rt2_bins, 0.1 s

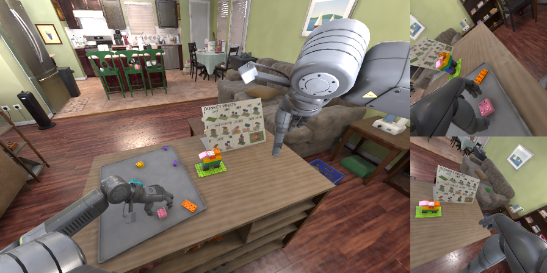R 436 7 428, 0 0 -100, 100 0 0, 96, tips 15 -12 123, 21 106 124, 4 106 125, -13 107 122, -28 104 102. L 293 348 50, 0 0 -100, -84 55 0, 53, tips 15 -13 124, 24 -81 125, 6 -81 125, -10 -40 66, -21 -39 60. Base. Camera 70 40 662, 73 35 -59, 43 -90 0

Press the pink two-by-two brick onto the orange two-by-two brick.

0 128 128 128 128 128 128 0 128 128 128 128 128 128 128 128 128 128 128 128 128 128 128 129 128 122 128 128 128 122 128 126 128 128 130 128 128 131 128 128 128 128 128 128 128 128 128 128
